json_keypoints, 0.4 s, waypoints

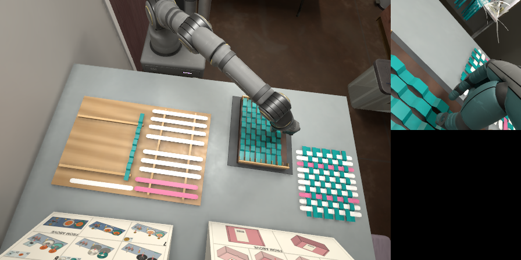R 458 483 64, 0 0 -100, 5 100 0, 13, tips 13 20 105, 13 56 105, 5 37 61. Base. Camera 708 170 690, -33 1 -94, -10 99 5
{"arm": {"points": [457.5, 483.2, 183.7, 456.7, 466.6, 63.7, 458.3, 499.8, 63.7], "thumb": [13.3, 20.3, 104.6], "index": [13.3, 55.8, 105.4], "middle": [5.2, 36.6, 61.0]}, "base": [0.0, 0.0, 0.000]}

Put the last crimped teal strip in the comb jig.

{"arm": {"points": [487.2, 315.1, 198.1, 486.4, 298.8, 78.1, 487.9, 331.2, 78.1], "thumb": [12.2, 22.3, 104.6], "index": [13.2, 56.0, 105.4], "middle": [5.2, 36.7, 62.5]}, "base": [0.1, -0.1, 0.000]}
